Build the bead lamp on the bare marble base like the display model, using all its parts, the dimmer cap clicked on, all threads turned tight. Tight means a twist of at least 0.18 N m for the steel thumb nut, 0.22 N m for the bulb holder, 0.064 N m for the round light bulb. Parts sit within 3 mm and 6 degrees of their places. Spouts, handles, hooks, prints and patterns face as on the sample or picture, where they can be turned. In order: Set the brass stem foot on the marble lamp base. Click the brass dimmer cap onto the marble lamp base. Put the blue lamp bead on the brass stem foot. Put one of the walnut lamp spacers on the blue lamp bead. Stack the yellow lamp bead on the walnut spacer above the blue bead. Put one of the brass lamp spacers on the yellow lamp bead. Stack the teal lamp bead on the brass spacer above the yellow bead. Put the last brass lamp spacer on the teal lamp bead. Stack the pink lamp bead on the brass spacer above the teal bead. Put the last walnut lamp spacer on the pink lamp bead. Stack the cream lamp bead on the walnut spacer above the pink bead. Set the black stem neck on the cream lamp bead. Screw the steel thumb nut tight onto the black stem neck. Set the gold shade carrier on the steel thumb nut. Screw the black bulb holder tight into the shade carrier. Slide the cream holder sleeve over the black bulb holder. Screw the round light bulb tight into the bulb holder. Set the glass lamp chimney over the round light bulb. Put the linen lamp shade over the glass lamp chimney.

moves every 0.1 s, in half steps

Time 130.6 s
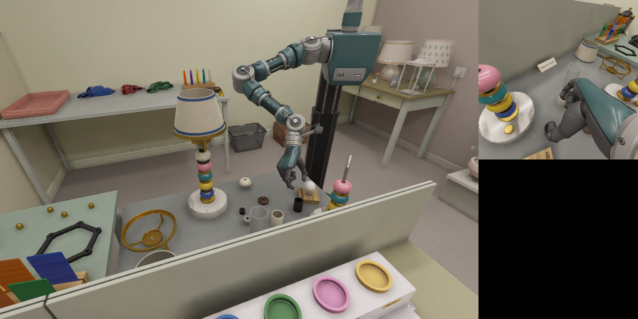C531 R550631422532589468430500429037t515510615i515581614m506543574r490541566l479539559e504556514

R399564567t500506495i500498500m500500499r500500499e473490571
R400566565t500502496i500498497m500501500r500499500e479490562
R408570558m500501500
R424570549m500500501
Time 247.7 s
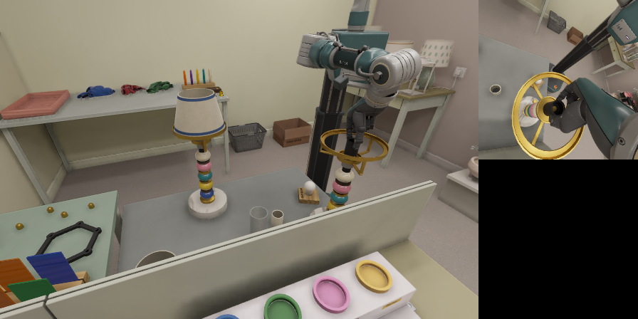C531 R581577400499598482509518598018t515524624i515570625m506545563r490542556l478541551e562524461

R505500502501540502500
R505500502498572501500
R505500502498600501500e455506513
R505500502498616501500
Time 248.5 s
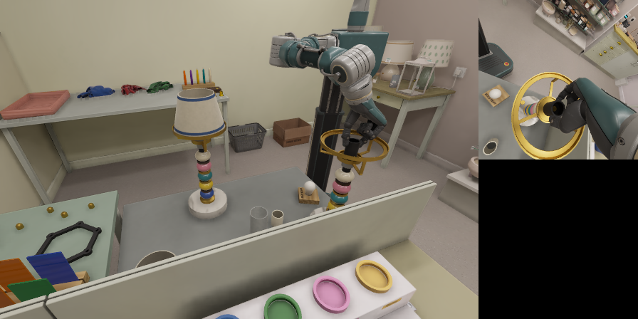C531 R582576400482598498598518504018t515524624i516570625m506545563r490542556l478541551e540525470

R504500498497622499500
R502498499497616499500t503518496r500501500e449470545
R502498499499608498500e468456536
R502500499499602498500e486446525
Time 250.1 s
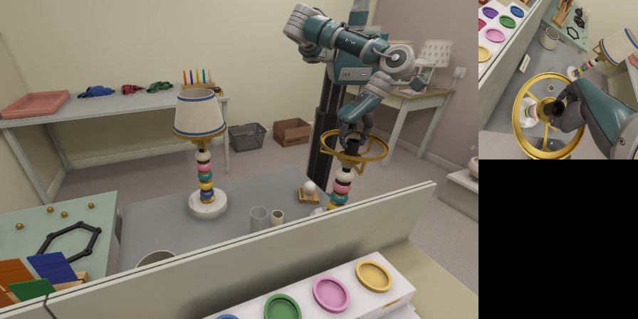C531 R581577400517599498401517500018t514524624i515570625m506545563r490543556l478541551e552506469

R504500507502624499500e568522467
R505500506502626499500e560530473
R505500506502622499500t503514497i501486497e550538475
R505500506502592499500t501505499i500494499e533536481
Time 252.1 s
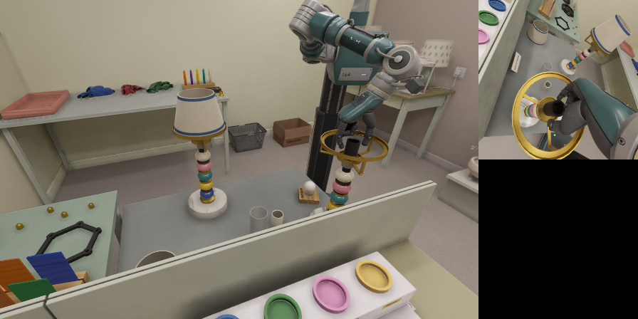C531 R582577400517599500402517495030t515515624i515578625m506543574r490540566l479539559e556503468

R504498498500380500500
R503498501500380500500e434492537
R505500502500380500500
R505498502500380500500e435510536
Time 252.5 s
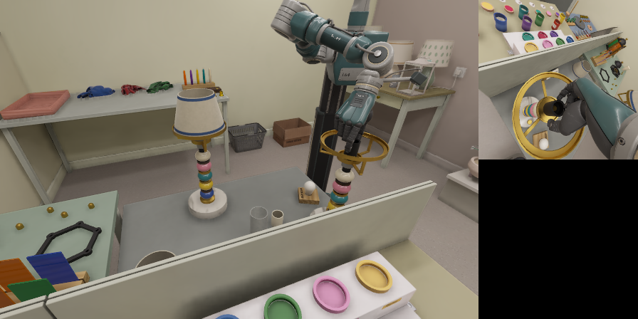C531 R582577400510599512440516422030t515515624i515578625m506543574r490540566l479539559e542502475

R504500500500382500500
R504500500500388500500
R505502502500392500500e458538518
R504500503500398500500
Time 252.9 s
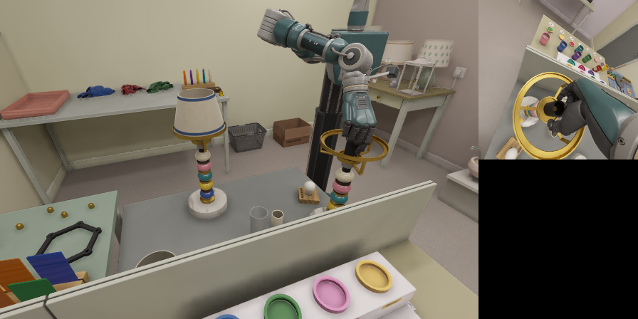C531 R582577400497599515514516402030t515515624i515578625m506543574r490540566l479539559e531508481

R504500503500402500500
R504500505500406500500e489540496
R504500505500406500500
R504498505500404500500
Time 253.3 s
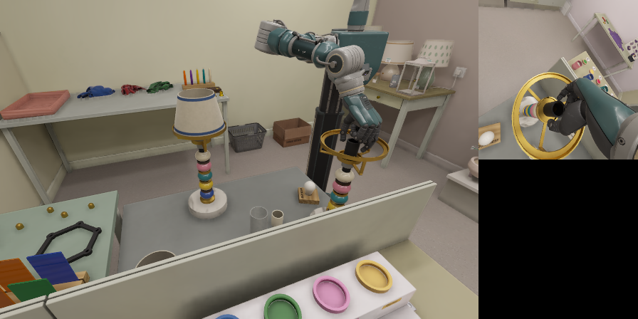C531 R582576400489599511566516426030t515515624i515578625m506543574r490540566l479539559e529515481

R503500505500398500500e523540471
R503500505500392500500
R503500505501386502500
R503500505501382502500e572524447
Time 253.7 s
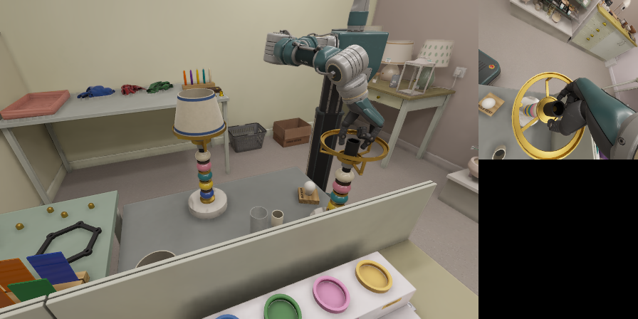C531 R582577400483599499599517501030t515515624i515578625m506543574r490540566l479539559e535523474

R501498506500380500500
R501498506500378500500
R499500507501378502500e594502456
R500500504499378503500
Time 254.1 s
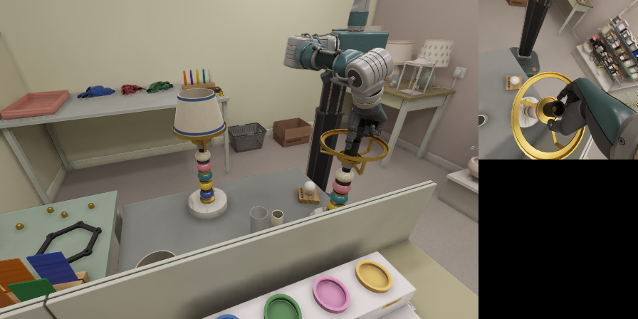C531 R582577400490599486563517576030t515515624i515578625m506543574r490540566l479539559e552525464

R497496504499380503500
R497498504500382504500t500503500i500497500
R497498504500398504500t500508500i500491500e539488490
R497498504500420504500t500512500i500488500
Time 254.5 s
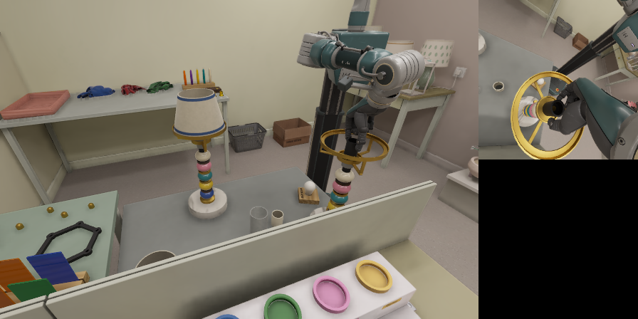C531 R582577400502598482492518598023t515520624i515573626m506543574r490540566l479539559e562524461

R499498503499454503500t500511500i500488500
Ri500499500
Rt500505499i501493498
R501500502501500502500t501511497i503486496m500500497r500500497l500500498
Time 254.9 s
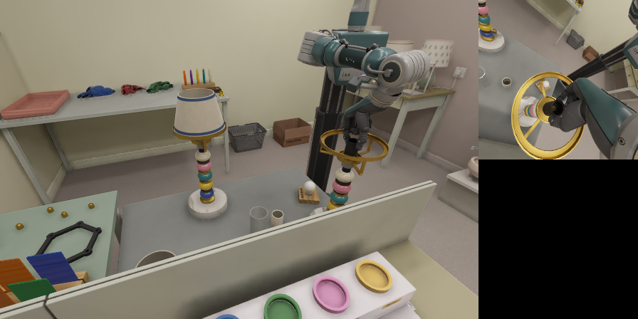C531 R582577400504598482479518596018t515523625i514571626m506543574r490540566l479539559e563522461

R502500504t501515495i503480494l501500497
Ri503481495m500500497
R502498504500504500500t501517496i503480495m500500497r500500497l501501497
R502498504497528499500i503481495m500500497
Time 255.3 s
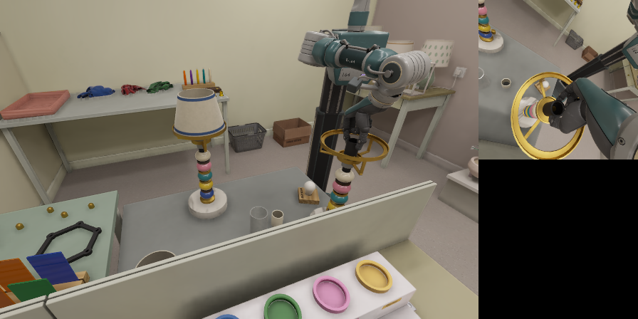C531 R582577400503599483481517597018t515523624i515569625m507543570r490540562l479539556e563523461

R504498503497558499500m500500497r500500497l500500498
R504498503498588501500m500500497r500500497l500500498
R505498502500608500500e476510505
R504498500499618498500m500500497r500501497l500501498
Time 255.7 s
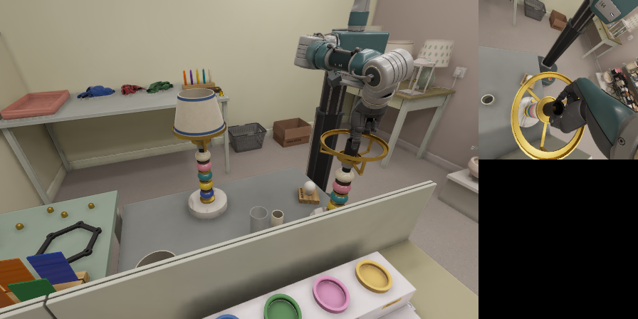C531 R582577400492598484544518588018t514523624i515569625m507544567r491540559l479540553e560525461

R503498501497620499500e431502523
R503500501497620499500
R503498501497622499500m500501498r499501499l500501499e415494540
R502498499497622499500
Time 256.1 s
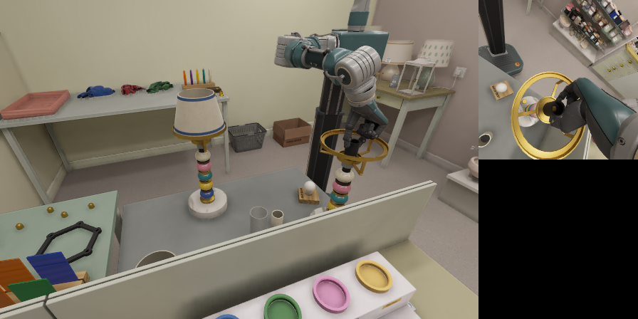C531 R582577400483598495595517524018t514523624i515569625m507544564r490541557l479541552e544525468

R502498499497620499500e424486550
R502498499497618499500t504518496m500501499r500501499l500501499
R500498500497616499500e450466544
R501498502497608499500
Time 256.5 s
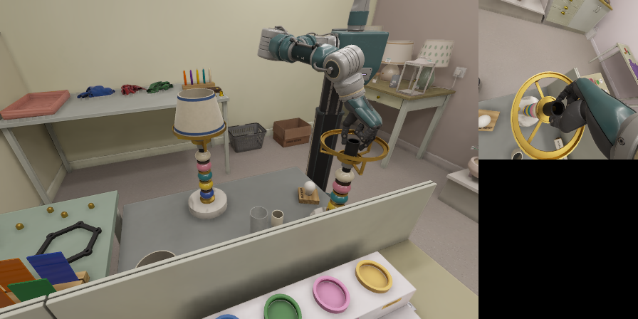C531 R582577399486599508583516446018t515524624i515569625m507545563r490542556l478542551e531520478

R501498502497602499500e484452526
R501498502500598500500
R502498504500596500500
R502500504498596501500e521452498
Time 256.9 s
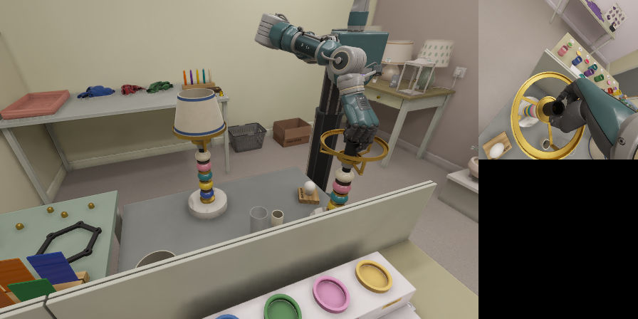C531 R581577399496599515529515406018t514524624i515569625m507545563r490542556l478542551e529511482

R502500504498598501500e528464489
R502498504501602502500
R502500504501608502500
R502500504501614502500
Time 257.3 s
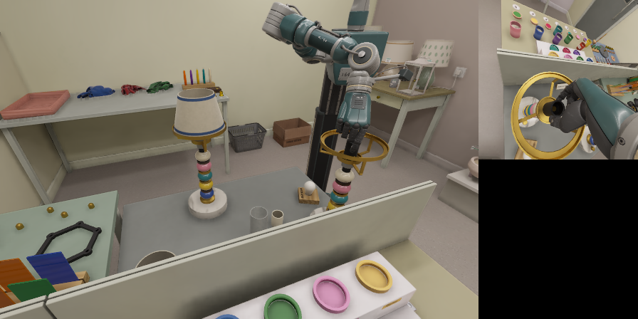C531 R581577400508599514458516411018t514524624i515569625m507545563r490542556l478542551e536504479

R501498506498618501500
R501498506501620502500
R503498505501622502500e573504458
R503500505501622502500
